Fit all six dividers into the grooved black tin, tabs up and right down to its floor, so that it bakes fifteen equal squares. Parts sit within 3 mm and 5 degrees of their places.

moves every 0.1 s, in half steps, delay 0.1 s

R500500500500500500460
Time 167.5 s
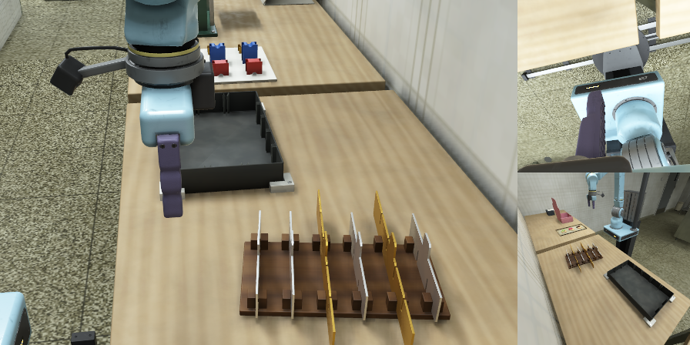C529 R474576386500600501512501401072e400497367

R506506508500500500460
R515516519500498500460
R529528535500492500460
R537538549500482500500
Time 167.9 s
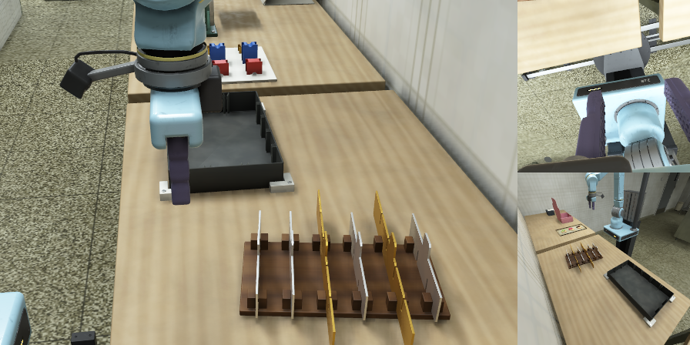C529 R478579390500600501515501401035e405498370

R539542553500474500500
R538540551500468500500
R537536547500464500500
R537536547500462500500
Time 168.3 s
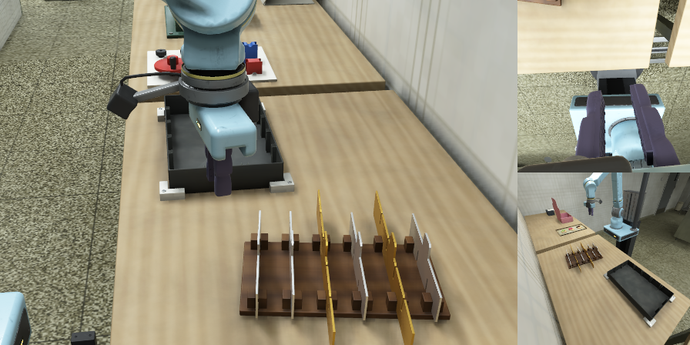C529 R486588401499600500537501407022e418501377

R536536545500464500500
R535534543502466499500
R533534544502464499500
R533536544499464498500
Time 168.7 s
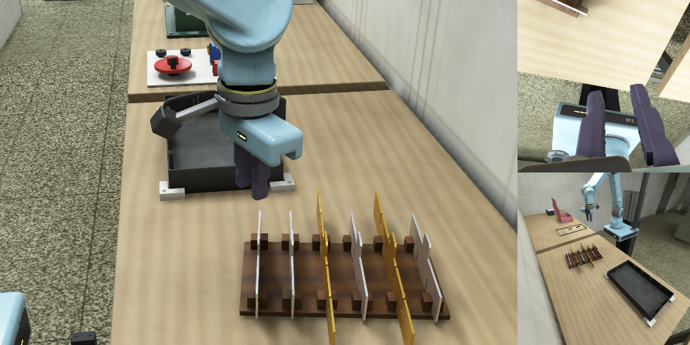C529 R494595411499600501562501421022e429505383

R535536543499464498500
R533534544500464500500
R535534543500464500500
R535534543502466499500
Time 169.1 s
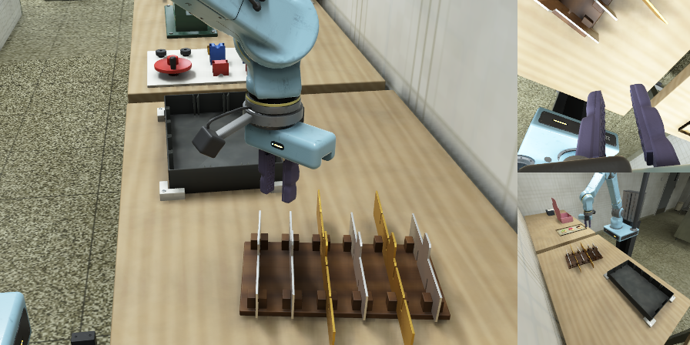C529 R502603421499600500581500441022e440512388

R535536543502464499500
R533536544500464500500
R533538544500464500500
R532538542500464500500
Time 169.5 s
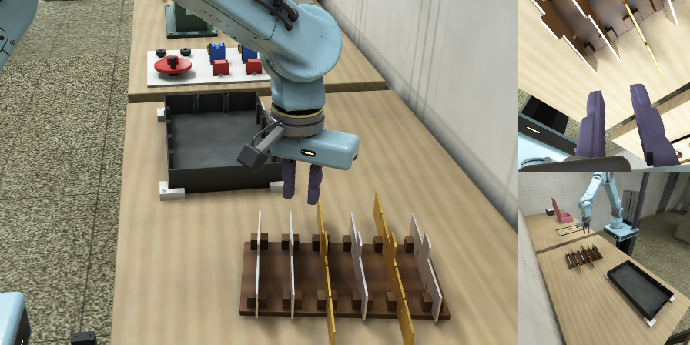C529 R509611431499600500594501466022e450520393

R534542542500466500500
R535546543501466497500
R533556544501470497500
R532562541500478500500
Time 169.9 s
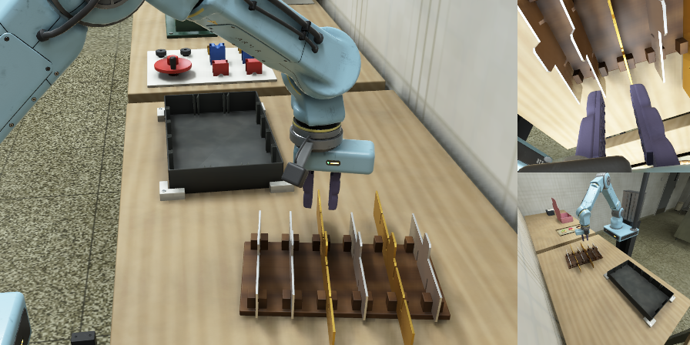C529 R517622440500600500600500491022e459530399

R525558530500488500500
R512546517
R503526507
R501512502
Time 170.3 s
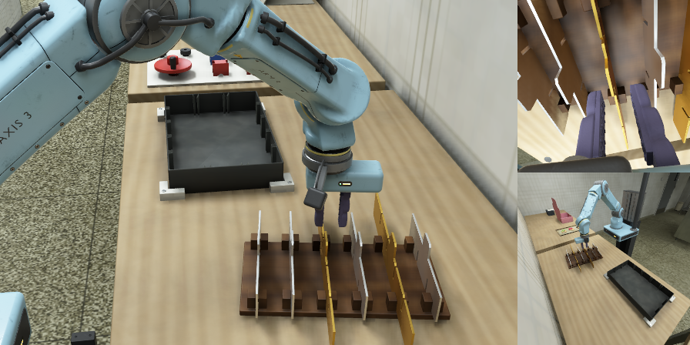C529 R520632445500600500600500496022e465539403

hold
hold
R500502500
R499516498500498500500
